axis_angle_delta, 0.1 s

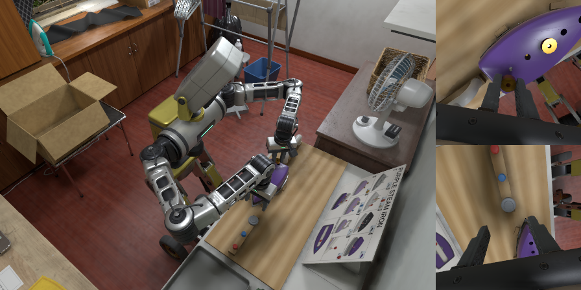R 402 -105 170, 0 0 -100, -100 2 0, 60. L 368 146 135, 0 0 -100, -77 -64 0, 22. Base. Camera 602 -630 1065, -39 56 -74, 82 57 0

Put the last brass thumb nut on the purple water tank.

right position: 0.0 0.0 0.0
left position: -0.1 -0.4 -0.4; rotation: -0.14 -0.23 -0.96 1.0; gripper: 1.5
base: 0.0 0.0 0.0
